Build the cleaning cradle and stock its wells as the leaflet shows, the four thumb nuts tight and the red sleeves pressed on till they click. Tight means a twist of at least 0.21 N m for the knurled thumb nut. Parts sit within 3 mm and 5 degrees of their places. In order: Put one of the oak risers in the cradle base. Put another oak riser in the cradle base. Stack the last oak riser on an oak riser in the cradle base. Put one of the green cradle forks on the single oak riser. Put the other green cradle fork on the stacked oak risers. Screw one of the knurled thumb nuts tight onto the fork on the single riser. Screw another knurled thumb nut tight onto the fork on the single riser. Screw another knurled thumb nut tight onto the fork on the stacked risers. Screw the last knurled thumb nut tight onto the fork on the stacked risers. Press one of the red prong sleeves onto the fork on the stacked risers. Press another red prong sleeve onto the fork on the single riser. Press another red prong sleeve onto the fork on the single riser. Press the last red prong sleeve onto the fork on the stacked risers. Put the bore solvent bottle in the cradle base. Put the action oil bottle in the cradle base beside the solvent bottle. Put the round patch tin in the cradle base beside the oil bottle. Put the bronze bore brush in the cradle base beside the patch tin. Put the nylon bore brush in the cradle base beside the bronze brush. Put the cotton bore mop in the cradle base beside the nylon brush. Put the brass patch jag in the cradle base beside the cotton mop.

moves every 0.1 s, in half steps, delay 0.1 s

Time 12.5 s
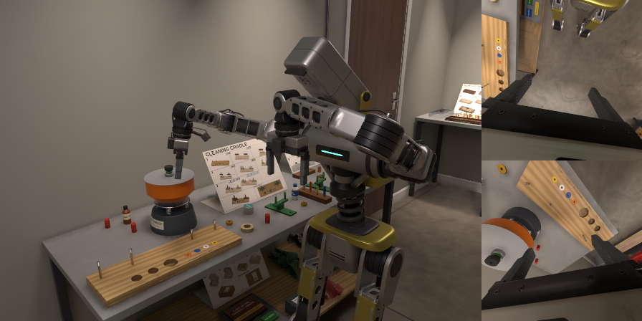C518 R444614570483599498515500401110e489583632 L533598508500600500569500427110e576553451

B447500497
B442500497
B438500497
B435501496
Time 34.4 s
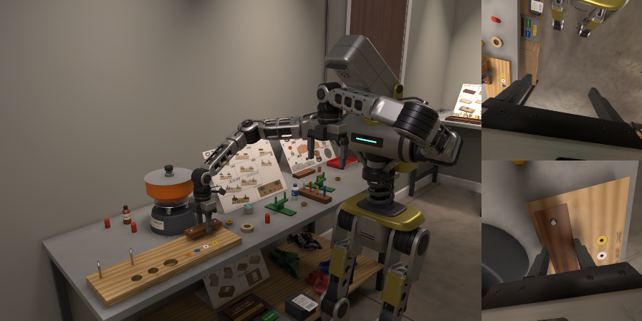C518 R458682587500600499567500426045e505594632 L564598539500600500567500425110e604552479

R500514498
R500508500
hold
hold
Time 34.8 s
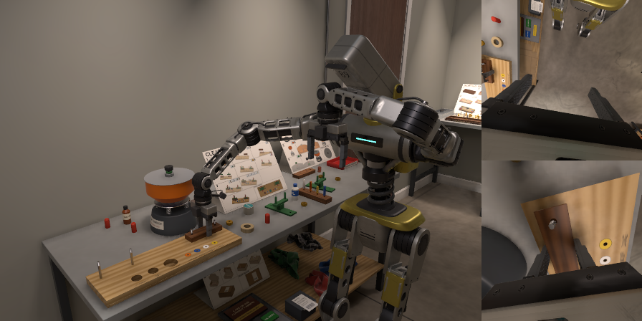C518 R458685587499600499567500426045e505596631 L564598539500600500567500425110e604552479

hold
R500498500500500500513
hold
hold
hold
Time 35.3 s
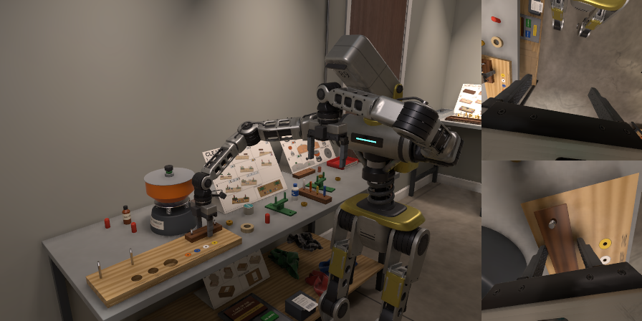C518 R458685587499600499567500426058e505595631 L564598539500600500567500425110e604552479

R500492500
R500474500
R503456506500500502500
R506444517503500504500
R510442541505500507510
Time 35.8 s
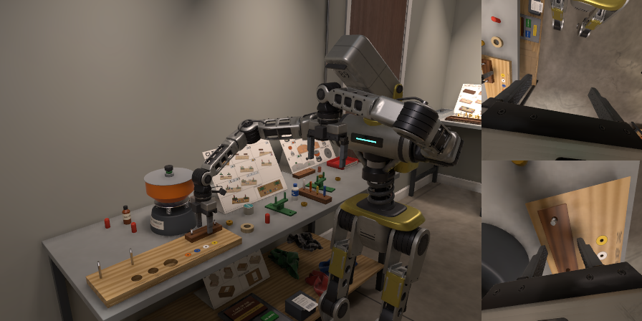C518 R458679587498600499567501426058e505593634 L564598539500600500567500425110e604553479

R515450567506500511500
R520462584506500515500
R523472590506500517500
R523478592508500517500
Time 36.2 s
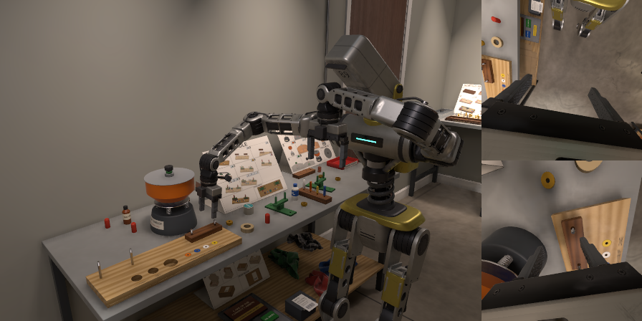C518 R461668600489599503567509426068e512588649 L564598539500600500567500425110e604553479

R523480594508500517500
R522482588506500515500
R521484578506500513500
R517486564506500511500e556504541
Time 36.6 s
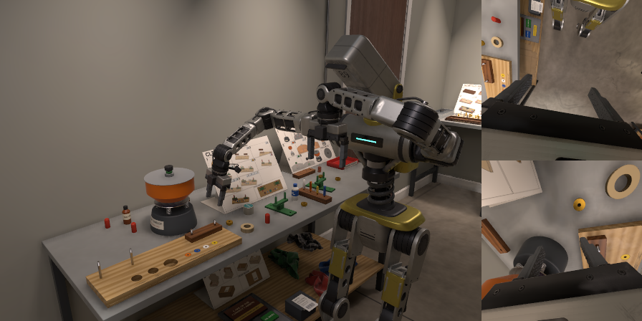C518 R466664620476597508565522427068e526587666 L564598539500600500567500425110e604553479

R511488553505500509500
R510492539503500508500
R508496527503500506500
R504498516
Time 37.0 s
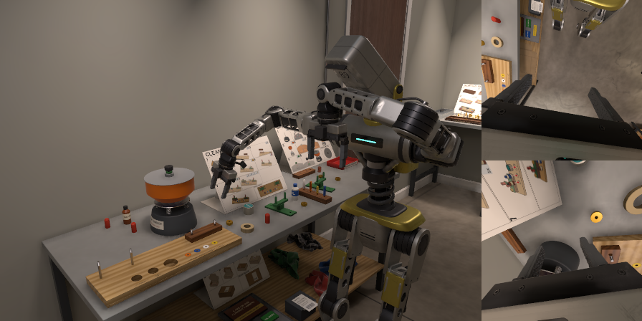C518 R469661633468594511563530428068e537588675 L564598539500600500567500425110e604553479

hold
hold
hold
B499500500
B493500500
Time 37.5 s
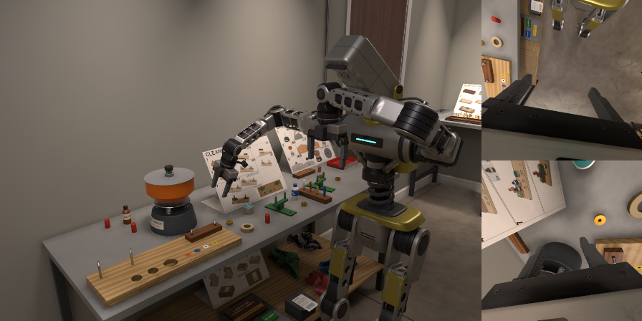C518 R470661634468594512563531428068e538588675 L564598539500600500567500425110e604553479

B485500500
B476500500
B468500500
B461500500
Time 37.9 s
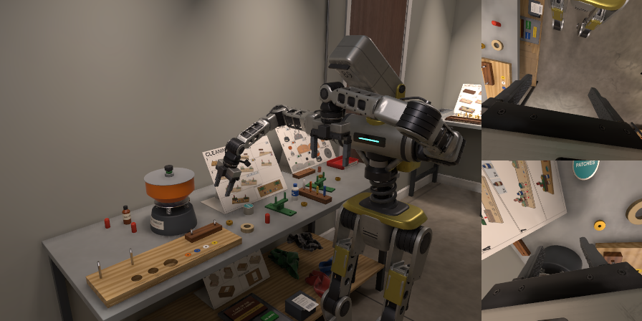C518 R474661638468594512563531428068e542588679 L569598542500600500567500425110e609553483

B454500501
B448500501
B443500500
B439500500
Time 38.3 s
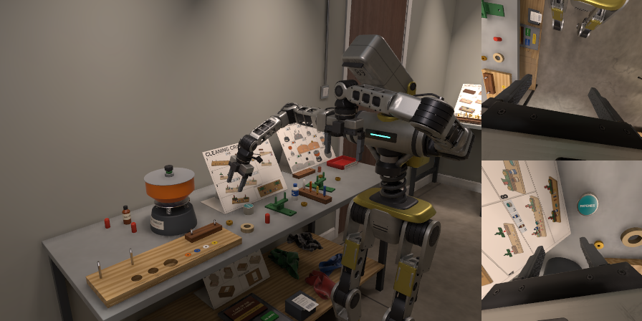C518 R488661651468594512563531428068e556588692 L583598555500600500567500425110e623553496

B436500500
B433500501
B431500501
B430500500
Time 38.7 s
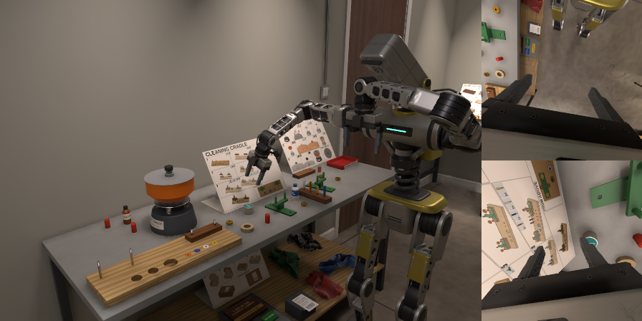C518 R512661672468594512563531429068e583588715 L607598577500600500567500426110e650553520

B430500500
B431500501
B433500501
B436500500
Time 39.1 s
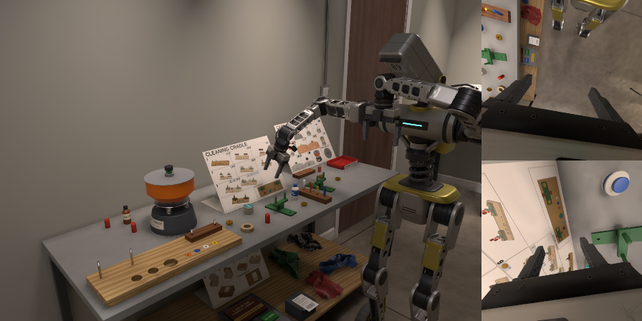C518 R535661692468594512563531429068e606588735 L630598597500600500567500426110e673553540

B440500500
B445500500
B450500500
B456500500
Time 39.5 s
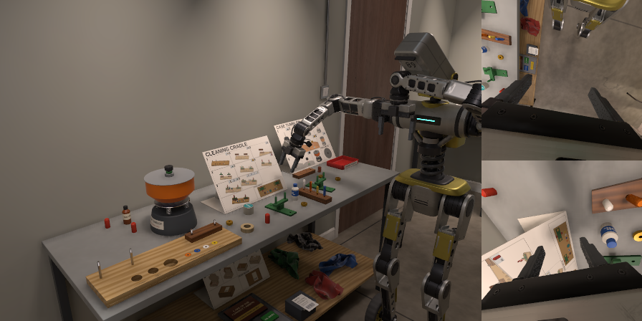C518 R552661708468594512563531429068e620588748 L648598613500600500567500426110e688553553

B463500501
B471500501
B478500500
B486500500
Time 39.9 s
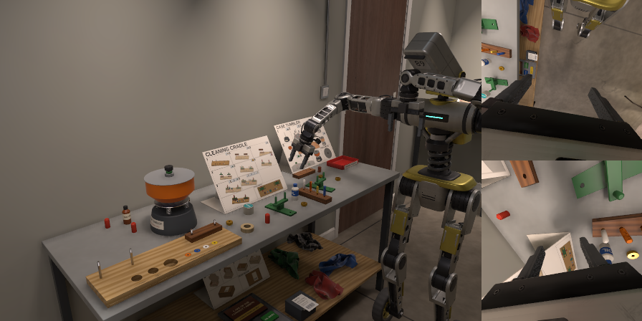C518 R565661719468594512563531429068e632588759 L660598624500600500567500426110e700553564

hold
hold
hold
hold
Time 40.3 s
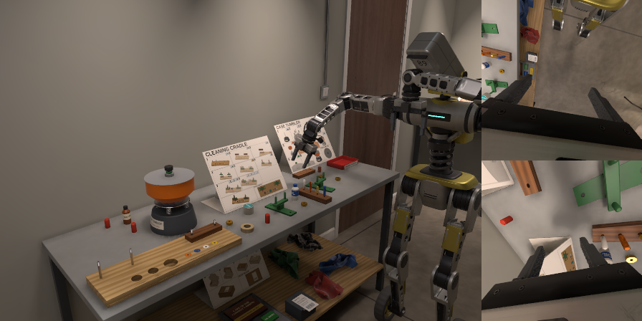C518 R567661721468594512563531429068e635588762 L663598626500600500567500426110e703553567

hold
hold
hold
R506506517499500496500
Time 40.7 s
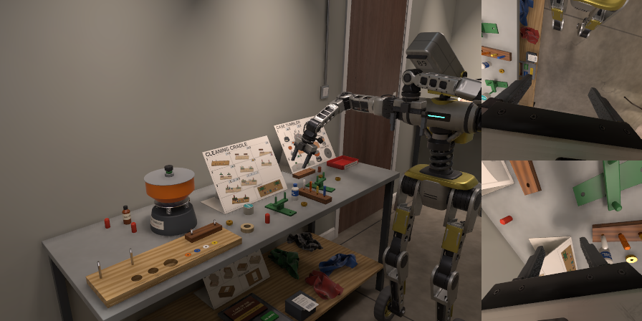C518 R567661721468594512563531429068e635588762 L663598626500600500567500426110e703553567

R513512537497500492500
R520520560494500489500
R527526577494500485500
R533530588493500481500
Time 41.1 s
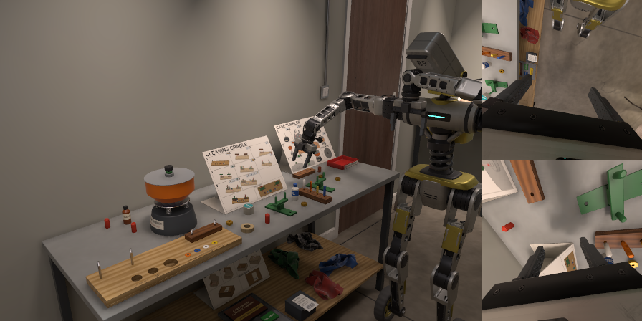C518 R570664731474596509565524428068e641587765 L663598626500600500567500426110e703553567

R533530590493500481500e536504513
R533530592493502481500
R531530591491502481500
R530530583494500483500
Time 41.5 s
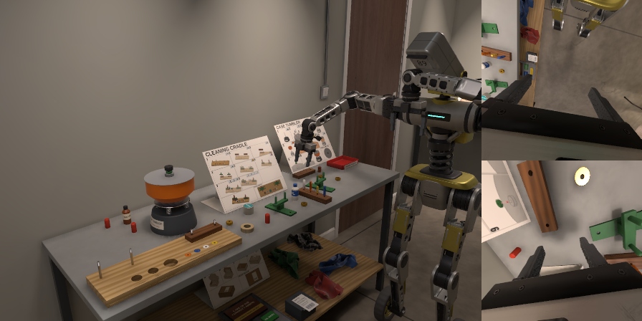C518 R576670748487599505567512427068e646587767 L663598626500600500567500426110e703553567

R526528569496500486500
R519528552497500490500
R511530537497500492500
R507526521
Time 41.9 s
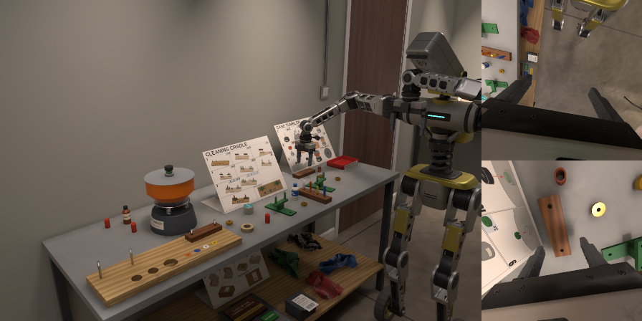C518 R582676764498600501568502426068e647588768 L663598626500600500567500426110e703553567

R503520510500500498500
hold
R500504500
Re504506501
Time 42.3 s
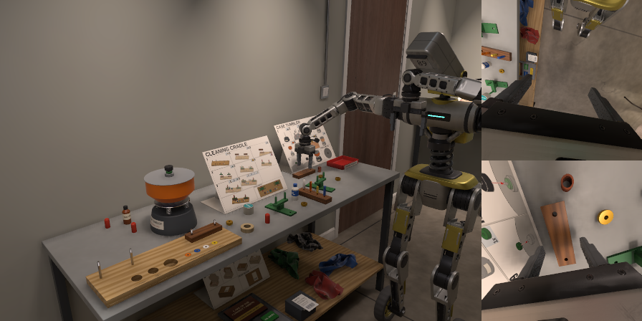C518 R583681767500600500568500426068e645589767 L663598626500600500567500426110e703553567

R500500500
hold
R500502500
R498520500
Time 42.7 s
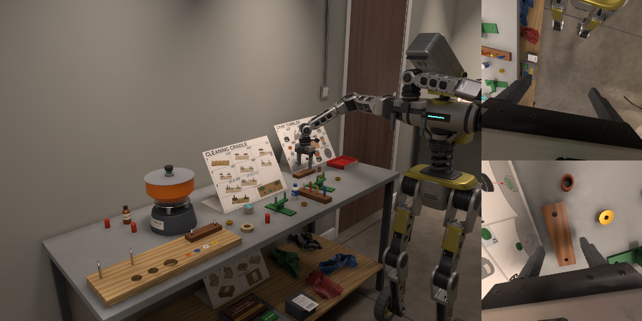C518 R583681767500600500568500426068e645590767 L663598626500600500567500426110e703553567

R498536500
R498542502
R498538500
R500528500
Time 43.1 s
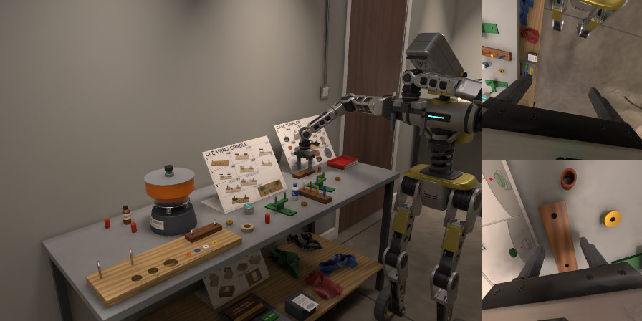C518 R583687767500600500568500426068e642591765 L663598626500600500567500426110e703553567

R500520500
R500510500
hold
hold
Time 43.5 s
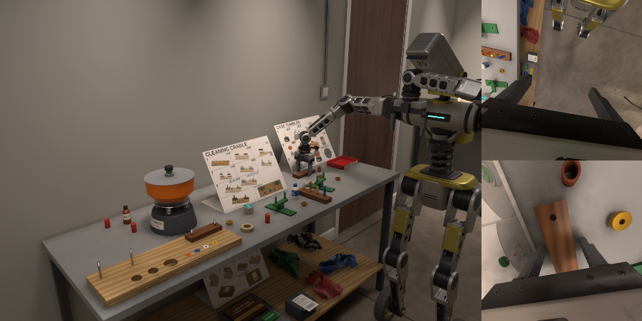C518 R582692767500600500568500426068e639592764 L663598626500600500567500426110e703553567

R500500500500500500460
R500500500500500500460
R500500500500500500460
R500500500500500500490
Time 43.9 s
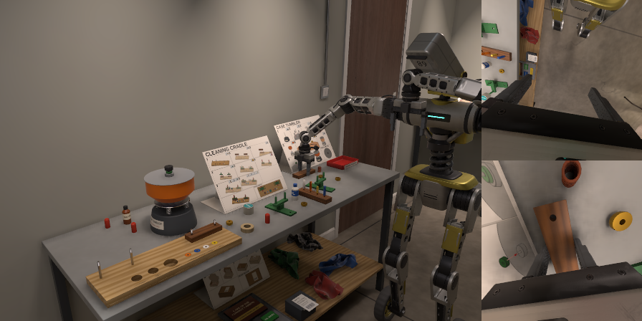C518 R582692767500600500568500426045e639592764 L663598626500600500567500426110e703553567

R500500500500500500490
R500500500500500500490
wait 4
R500480498
R499460494
R494444475
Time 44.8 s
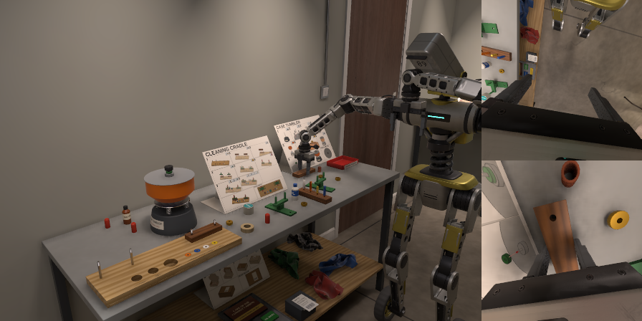C518 R582688766500600500568500426045e641591765 L663598626500600500567500426110e703553567

R487438449
R481448424
R479462410e483498492
R476470402e470502486
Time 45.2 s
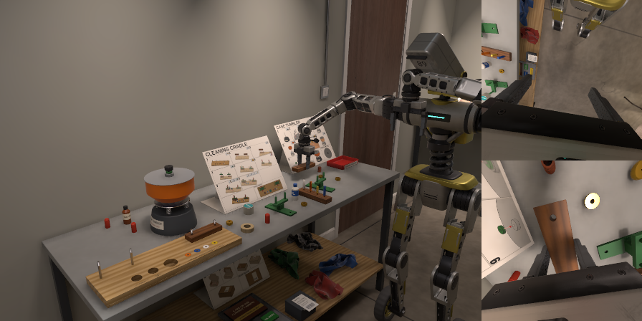C518 R580678754500600500568500426045e643588766 L663598626500600500567500426110e703553567

R474474399e463502481
R476476398
R476476398
R476476400
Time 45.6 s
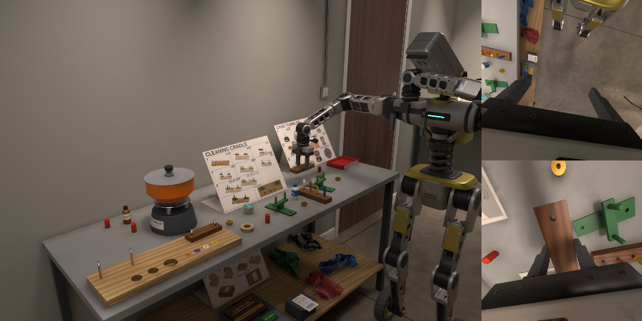C518 R574671729500600500567500426045e633588760 L663598626500600500567500426110e703553567

R476476400
R476476400
R476476398
R476476398
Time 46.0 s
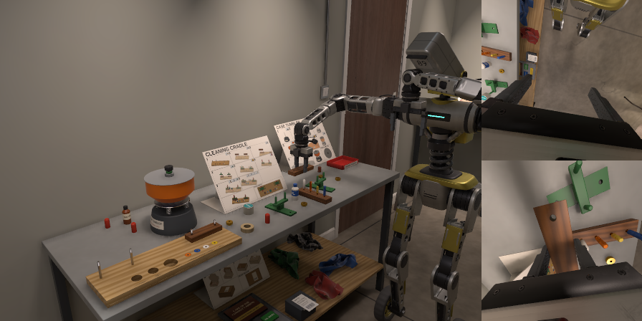C518 R569667710500600500568500426045e624588754 L663598626500600500567500426110e703553567

R476476402
R479476410
R481480420
R485484433
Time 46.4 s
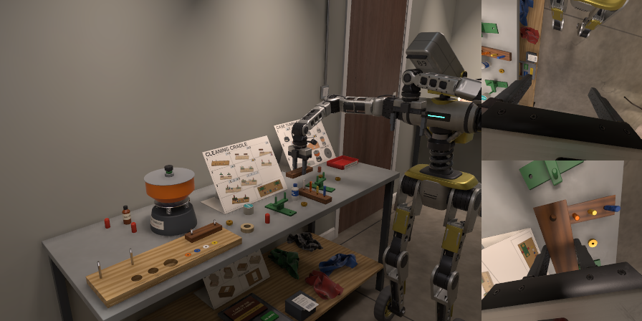C518 R564661687500600500567500426045e611587739 L663598626500600500567500426110e703553567

R489488447e476490461 Le500500500
R491490463
R495492477
R497498490
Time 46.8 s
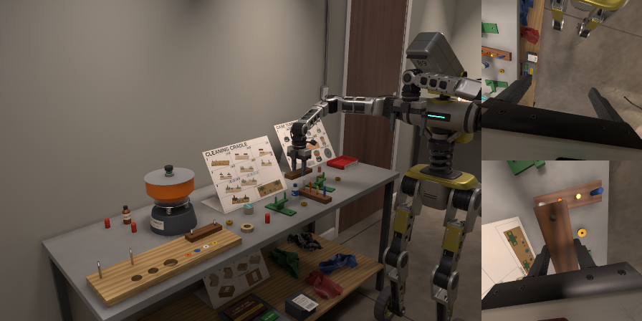C518 R562659679500600500568500426045e608586733 L663598626500600500567500426110e703553567

hold
R500500500
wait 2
B503500500
B507500500
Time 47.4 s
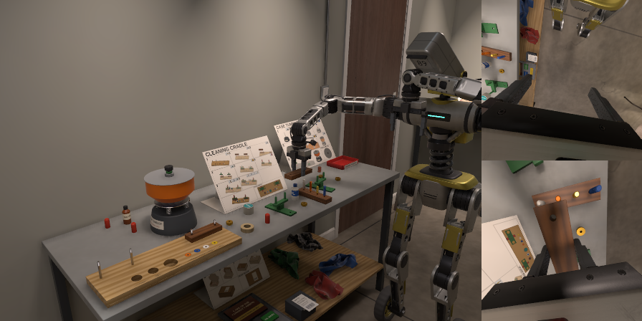C518 R562659678500600500568500426045e607586732 L663598626500600500567500426110e703553567

B513500500
B518500500
B523500500
B527500500
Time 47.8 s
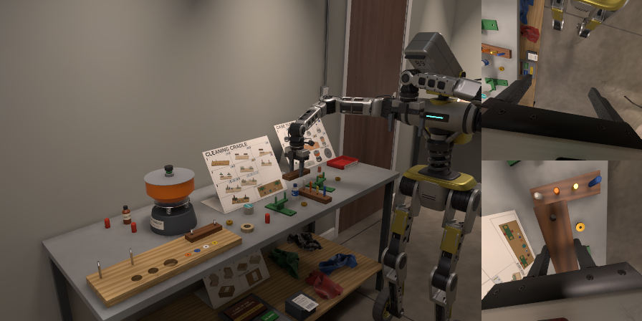C518 R558659675500600500568500426045e603586728 L659598623500600500567500426110e699553563

B532500500
B537500500
B541500500
B545500500
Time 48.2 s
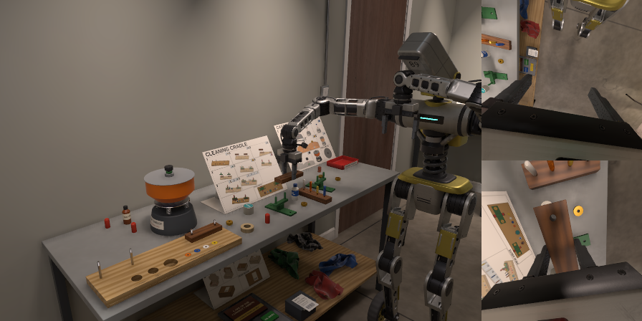C518 R548659665500600500568500426045e593586719 L649598613500600500567500426110e689553554

B549500500
B553500500
B556500500
B559500500
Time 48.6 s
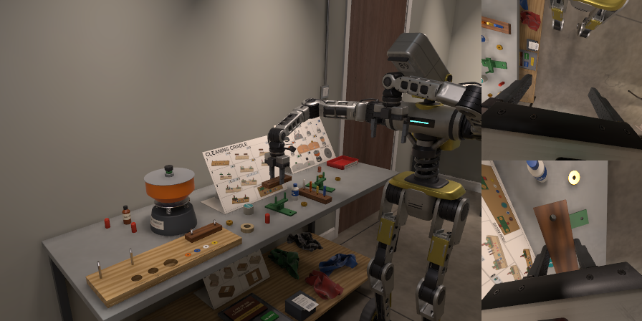C518 R532659651500600500568500426045e577586705 L633598599500600500567500426110e673553540

B563500500
B566500499
B567500499
B569500500
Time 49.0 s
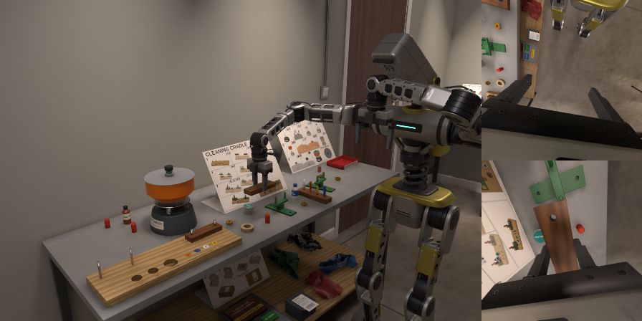C518 R512659633500600500567500426045e557586686 L612598581500600500567500426110e652553521

B571500500
B572500500
B573500500
B574500500
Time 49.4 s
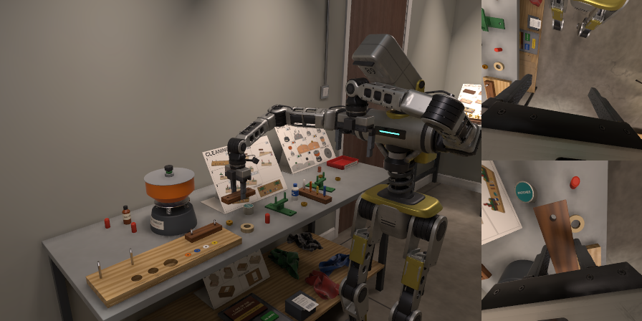C518 R489659612500600500567500426045e534586666 L589598560500600500567500426110e629553501

B574500500
B574500500
B574500500
B573500500
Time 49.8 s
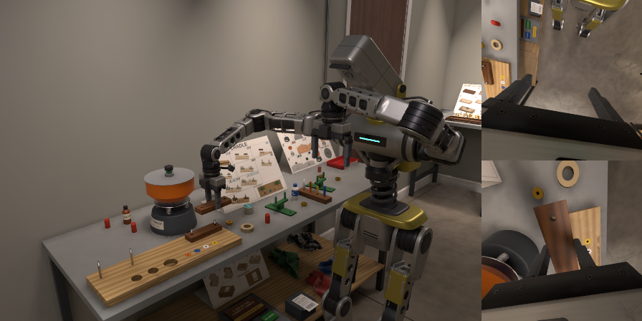C518 R462659588500600500567500426045e504586639 L562598536500600500567500426110e599553473

B571500500
B569500500
B568500500
B566500500
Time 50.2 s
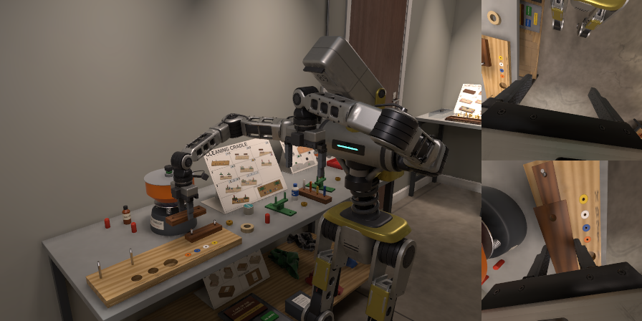C518 R441659569500600500567500426045e486586623 L542598517500600500567500426110e582553458

B563500500
B560500500
B557500499
B554500499
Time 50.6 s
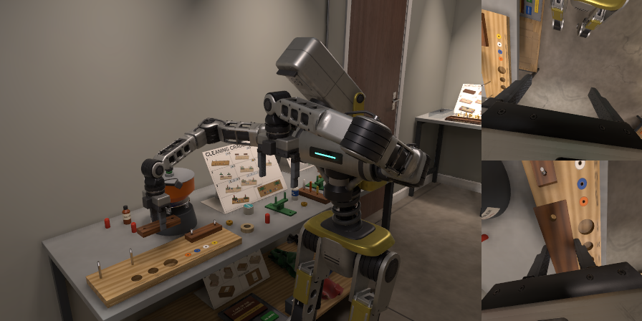C518 R418659548500600500567500426045e461586600 L518598496500600500567500426110e556553435

B551500500
B547500500
B542500500
B537500500
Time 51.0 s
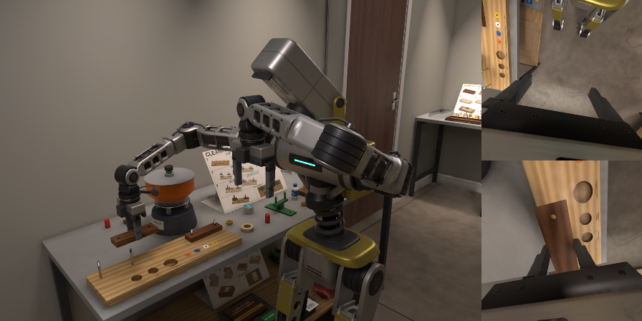C518 R403659536500600500567500426045e449586589 L504598483500600500567500426110e544553424

B533500500
B529500500
B524500500
B519500500
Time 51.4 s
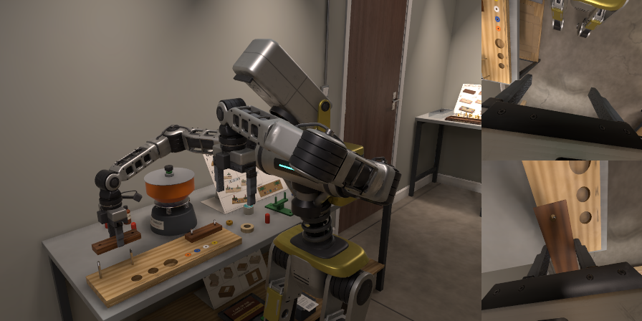C518 R391659525500600500567500426045e436586578 L492598472500600500567500426110e531553412

B513500500
B508500500
hold
hold
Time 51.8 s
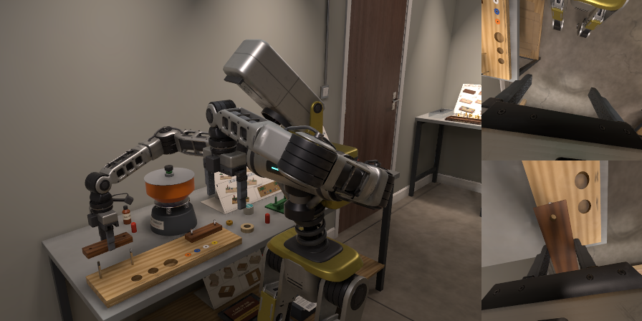C518 R387659521500600500567500426045e433586575 L488598469500600500567500426110e528553410

hold
R508502511
R513506518
R515514520
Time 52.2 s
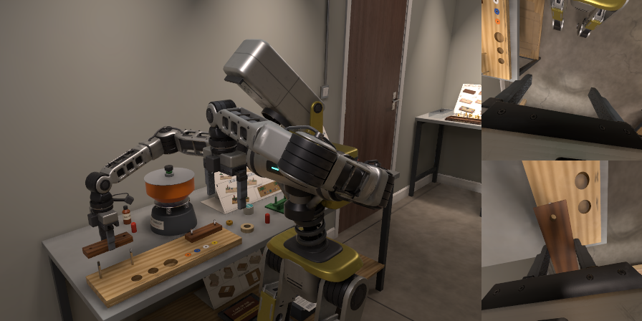C518 R388659522500600500567500426045e433586576 L488598469500600500567500426110e528553410

R512520514
R505520509
R503514504
hold
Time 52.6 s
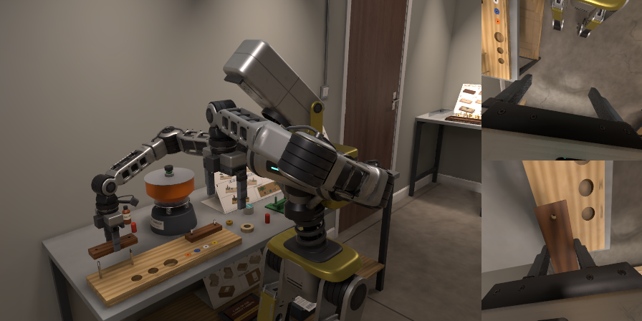C518 R391663526500600500567500426045e435587579 L488598469500600500567500426110e528553410

R500502500
hold
hold
R498510500
R498522500500500502500
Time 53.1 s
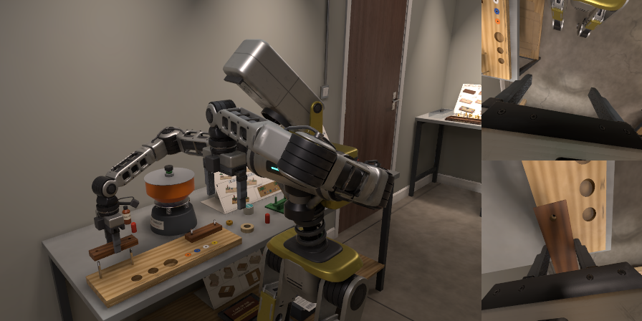C518 R391664526500600500567500426045e435587579 L488598469500600500567500426110e528553410

R498524500
R498520500
R500514500
R500510500
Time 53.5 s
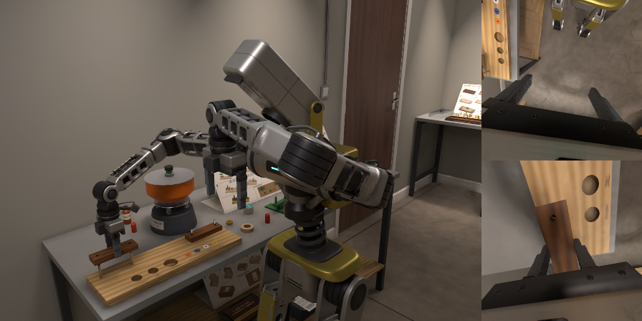C518 R390669526499600500567500426045e434588577 L488598469500600500567500426110e528553410

hold
hold
hold
R500500502494500501500
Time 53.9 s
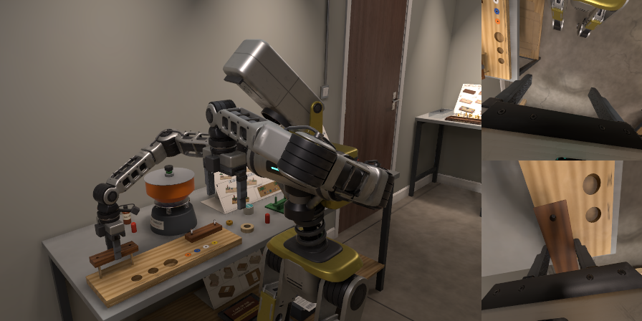C518 R390670526499600500567500426045e434588577 L488598469500600500567500426110e528553410

R500502502490500499500
R500506502492500499500
R500506500
R500506500498500500500
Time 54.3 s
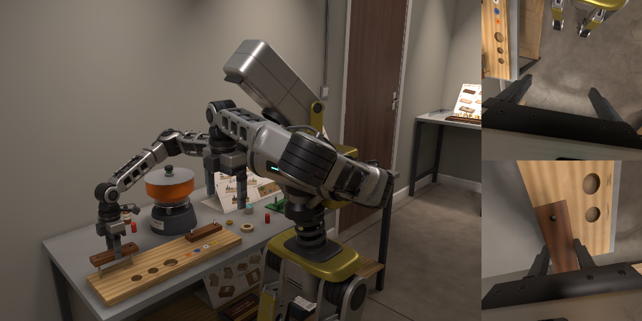C518 R390671526499600495567497426045e435589579 L488598469500600500567500426110e528553410

R500508500
R500508500500500498500
R500506500504500497500
R500506500506500499500
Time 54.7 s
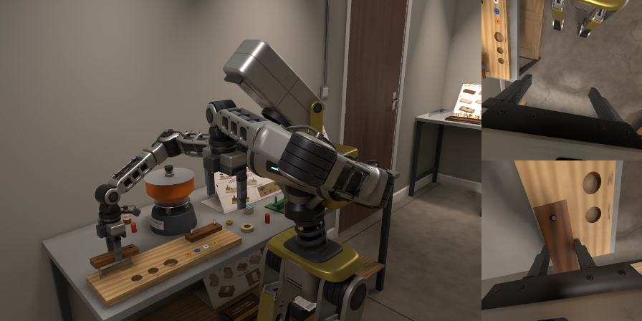C518 R390673526500600494567495426045e435589579 L488598469500600500567500426110e528553410

R500508498508500501500
hold
hold
hold
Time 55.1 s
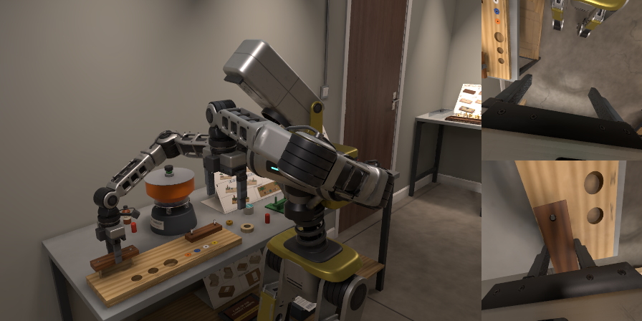C518 R390674526500600499567499426045e434590576 L488598469500600500567500426110e528553410

R500510500
R500524500
R500530500
R500530500502500502500
